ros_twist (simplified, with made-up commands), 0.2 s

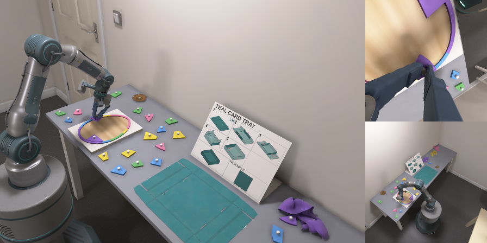R 494 -22 827, -10 28 -95, -35 89 30, 11. Base. Camera -595 -959 1768, 76 29 -57, 39 -92 5

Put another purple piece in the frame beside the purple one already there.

twist: {linear: {x: -0.264, y: -0.047, z: 0.000}, angular: {x: -0.03, y: -0.02, z: -0.64}}
gripper: {position: 0.008}
cmd_vel: {linear: {x: 0.000, y: 0.000}, angular: {z: 0.00}}
